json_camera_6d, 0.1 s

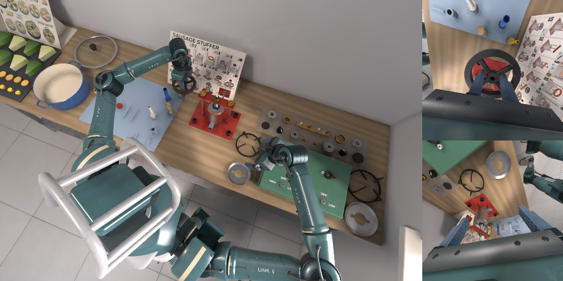R 177 48 793, -28 2 96, -62 76 -20, 110. L -128 -271 972, -2 35 94, 35 -87 34, 33. Base. Camera 1081, 2 -36 -93
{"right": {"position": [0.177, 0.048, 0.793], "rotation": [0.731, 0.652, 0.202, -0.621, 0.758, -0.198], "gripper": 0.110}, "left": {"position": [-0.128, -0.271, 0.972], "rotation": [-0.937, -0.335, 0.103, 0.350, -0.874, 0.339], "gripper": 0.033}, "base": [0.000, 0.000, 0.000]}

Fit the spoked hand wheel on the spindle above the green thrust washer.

{"right": {"position": [0.177, 0.048, 0.793], "rotation": [0.731, 0.652, 0.203, -0.621, 0.758, -0.198], "gripper": 0.110}, "left": {"position": [-0.081, -0.262, 0.946], "rotation": [-0.935, -0.336, 0.113, 0.355, -0.871, 0.340], "gripper": 0.000}, "base": [0.000, 0.000, 0.000]}
